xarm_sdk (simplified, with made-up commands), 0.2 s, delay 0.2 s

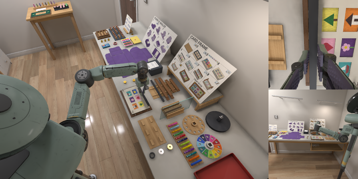R 757 -141 70, 0 1 -100, -73 68 1, 15. Base. Camera 140 -405 920, 56 30 -77, 43 -90 -4
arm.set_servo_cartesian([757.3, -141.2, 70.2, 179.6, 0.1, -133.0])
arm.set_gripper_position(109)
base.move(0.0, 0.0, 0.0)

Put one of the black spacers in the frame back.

arm.set_servo_cartesian([757.4, -141.1, 63.5, 179.7, 0.1, -133.0])
arm.set_gripper_position(63)
